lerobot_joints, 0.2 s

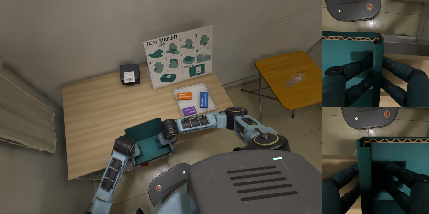R joints 35 29 -72 114 43 -93 -8, 325 -39 817, 1 7 -100, 13 99 7, 31, tips 19 -24 131, 19 23 131, -19 23 131, -19 -24 131. L joints 13 32 -41 121 33 -106 -46, 346 142 832, 1 0 -100, 12 99 0, 3, tips 19 11 128, 19 -8 127, -19 -9 128, -19 10 127. Torso joints 734. Base. Camera 152 75 1701, 38 -20 -90, -48 -88 -1
{"right_j1.pos": 35.2, "right_j2.pos": 28.7, "right_j3.pos": -71.7, "right_j4.pos": 114.3, "right_j5.pos": 42.9, "right_j6.pos": -92.7, "right_j7.pos": -7.8, "right_grip.pos": 28, "right_thumb_x.pos": 18.6, "right_thumb_y.pos": -24.2, "right_thumb_z.pos": 131.4, "right_index_x.pos": 18.6, "right_index_y.pos": 23.4, "right_index_z.pos": 131.1, "right_middle_x.pos": -18.6, "right_middle_y.pos": 23.0, "right_middle_z.pos": 130.7, "right_ring_x.pos": -18.6, "right_ring_y.pos": -23.8, "right_ring_z.pos": 131.4, "left_j1.pos": 13.2, "left_j2.pos": 31.8, "left_j3.pos": -41.5, "left_j4.pos": 120.6, "left_j5.pos": 33.3, "left_j6.pos": -105.9, "left_j7.pos": -45.6, "left_grip.pos": 3, "left_thumb_x.pos": 18.6, "left_thumb_y.pos": 11.4, "left_thumb_z.pos": 127.9, "left_index_x.pos": 18.6, "left_index_y.pos": -8.1, "left_index_z.pos": 127.2, "left_middle_x.pos": -18.6, "left_middle_y.pos": -9.0, "left_middle_z.pos": 127.6, "left_ring_x.pos": -18.6, "left_ring_y.pos": 10.4, "left_ring_z.pos": 127.5, "t1.pos": 734.4, "forward.pos": 0.0, "left.pos": 0.0, "turn_left.pos": 0.0}

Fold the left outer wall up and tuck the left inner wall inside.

{"right_j1.pos": 35.0, "right_j2.pos": 29.0, "right_j3.pos": -71.7, "right_j4.pos": 114.1, "right_j5.pos": 42.8, "right_j6.pos": -92.0, "right_j7.pos": -8.2, "right_grip.pos": 30, "right_thumb_x.pos": 18.6, "right_thumb_y.pos": -28.1, "right_thumb_z.pos": 133.0, "right_index_x.pos": 18.6, "right_index_y.pos": 23.8, "right_index_z.pos": 131.0, "right_middle_x.pos": -18.6, "right_middle_y.pos": 23.0, "right_middle_z.pos": 130.7, "right_ring_x.pos": -18.6, "right_ring_y.pos": -24.2, "right_ring_z.pos": 132.1, "left_j1.pos": 13.2, "left_j2.pos": 31.7, "left_j3.pos": -41.5, "left_j4.pos": 119.9, "left_j5.pos": 33.2, "left_j6.pos": -105.2, "left_j7.pos": -45.9, "left_grip.pos": 0, "left_thumb_x.pos": 18.5, "left_thumb_y.pos": -2.9, "left_thumb_z.pos": 120.9, "left_index_x.pos": 18.6, "left_index_y.pos": 13.1, "left_index_z.pos": 115.3, "left_middle_x.pos": -18.6, "left_middle_y.pos": 13.1, "left_middle_z.pos": 114.7, "left_ring_x.pos": -18.6, "left_ring_y.pos": -12.9, "left_ring_z.pos": 114.8, "t1.pos": 735.0, "forward.pos": 0.1, "left.pos": 0.1, "turn_left.pos": 0.0}
